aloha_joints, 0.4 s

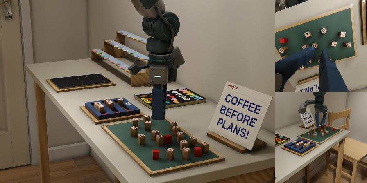R joints 10 53 91 0 36 42, 626 -103 67, 0 0 -100, 79 61 1, 21. Torso joints 266. Camera -233 -922 502, 66 69 -30, 73 -69 0
[0.173, 0.923, 1.589, 0.007, 0.623, 0.737, 0.23, 0.266]

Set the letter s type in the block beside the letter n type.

[0.319, 0.958, 1.562, 0.004, 0.619, 0.299, 0.23, 0.266]
